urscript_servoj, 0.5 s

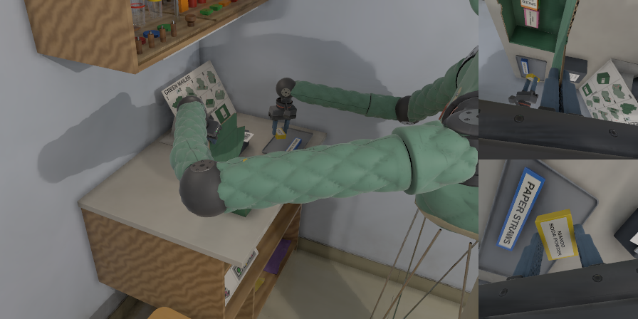R joints 28 44 -27 91 50 -94 65, 787 -452 94, 7 3 -100, 69 72 7, 41. L joints 79 33 -90 89 103 -54 -41, 854 -3 266, 1 -58 -82, 100 2 0, 2. Torso joints 851. Base. Camera 151 1107 1048, 40 -74 -55, -88 -48 1
servoj([0.4809, 0.7598, -0.4702, 1.5952, 0.8648, -1.6384, 1.1278]) # right
rq_move(160) # right
servoj([1.3753, 0.5825, -1.5792, 1.5508, 1.7942, -0.9475, -0.7166]) # left
rq_move(250) # left
set_torso([0.851])
set_base([0.000, 0.000, 0.0000])

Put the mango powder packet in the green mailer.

servoj([0.4137, 0.5510, -0.4001, 1.7802, 0.6205, -1.7596, 1.9304]) # right
rq_move(178) # right
servoj([1.3750, 0.5812, -1.5795, 1.5500, 1.7938, -0.9471, -0.7167]) # left
rq_move(254) # left
set_base([0.000, 0.000, -0.0001])
